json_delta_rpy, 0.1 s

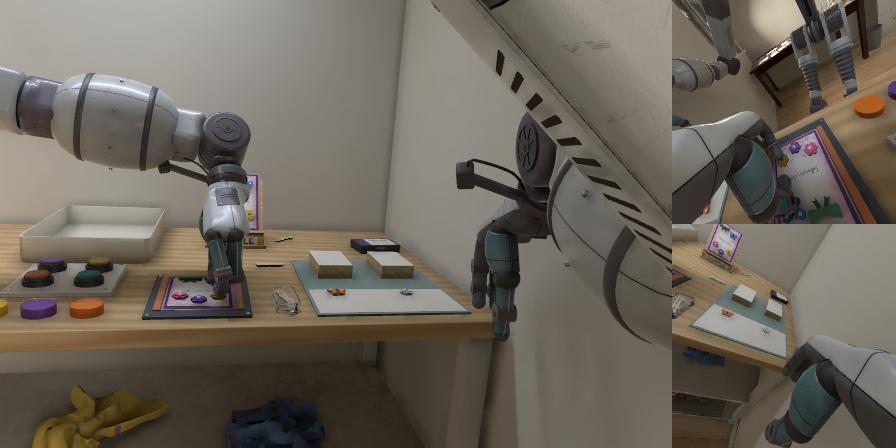R 535 -425 52, 1 0 -100, 99 12 1, 79, tips 22 8 153, 30 108 154, 6 108 154. L 569 -22 10, -2 -2 -100, 83 56 -3, 15, tips 24 -34 133, 26 -83 134, 9 -54 93. Base. Camera -131 -341 279, 96 20 -20, 21 -97 7

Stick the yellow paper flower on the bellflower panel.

{"left": {"grip": 0.13, "index": {"index_x": -0.9, "index_y": -0.3, "index_z": 0.1}}}
